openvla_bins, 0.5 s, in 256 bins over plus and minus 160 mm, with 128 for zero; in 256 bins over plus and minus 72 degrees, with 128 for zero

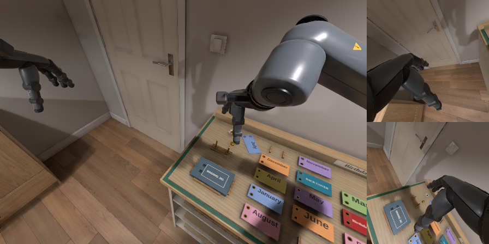R 139 4 437, 0 73 68, 3 -68 73, 96, tips 17 -13 122, 29 106 123, 6 107 125, -18 107 121. L -355 -77 421, 0 73 68, -3 68 -73, 96, tips 17 13 122, 29 -106 123, 6 -107 125, -18 -107 121. Base. Camera 623, 0 -73 -68

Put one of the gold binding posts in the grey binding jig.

128 128 128 128 128 128 255 128 128 128 128 128 128 128 128 128 128 128 128 128 128 128 128 128 128 255 128 128 128 128 128 128 128 128 128 128 128 128 128 128 103
